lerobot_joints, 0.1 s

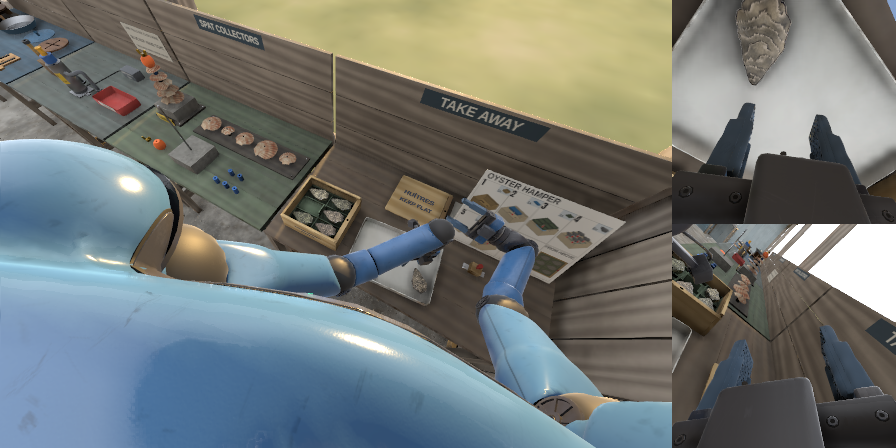R joints 24 29 46 93 -102 -162, 592 -205 242, 22 97 11, 50 -21 84, 66. L joints -44 27 66 1 -98 -105, 434 -133 86, -8 5 -100, -51 85 8, 54. Torso joints 772. Base. Camera 89 24 878, 43 17 -89, 38 -93 0
{"right_j1.pos": 24.0, "right_j2.pos": 29.2, "right_j3.pos": 45.6, "right_j4.pos": 93.0, "right_j5.pos": -102.3, "right_j6.pos": -162.2, "right_grip.pos": 71, "left_j1.pos": -44.2, "left_j2.pos": 27.0, "left_j3.pos": 65.8, "left_j4.pos": 0.9, "left_j5.pos": -98.0, "left_j6.pos": -104.7, "left_grip.pos": 57, "t1.pos": 772.0, "forward.pos": 0.0, "left.pos": 0.0, "turn_left.pos": 0.0}

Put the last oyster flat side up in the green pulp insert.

{"right_j1.pos": 23.9, "right_j2.pos": 29.2, "right_j3.pos": 45.6, "right_j4.pos": 93.0, "right_j5.pos": -102.2, "right_j6.pos": -162.2, "right_grip.pos": 71, "left_j1.pos": -48.5, "left_j2.pos": 27.9, "left_j3.pos": 63.3, "left_j4.pos": 0.5, "left_j5.pos": -92.3, "left_j6.pos": -102.4, "left_grip.pos": 57, "t1.pos": 772.0, "forward.pos": 0.0, "left.pos": 0.0, "turn_left.pos": 0.0}
